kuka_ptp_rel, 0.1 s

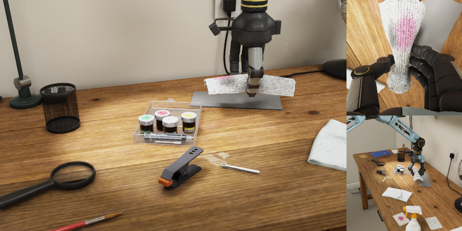R joints -22 63 -16 69 18 51 16, 881 191 80, 1 0 -100, 97 -23 1, 30, tips 0 -33 176, 30 21 178, 0 21 178, -30 21 178. Torso joints 542. Camera 27 599 419, 88 -22 -42, -25 -97 -2

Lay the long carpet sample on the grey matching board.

PTP_REL {A1 0.63, A2 2.81, A3 -0.54, A4 -5.20, A5 0.36, A6 2.53, A7 2.76}
GRIP(29.8)
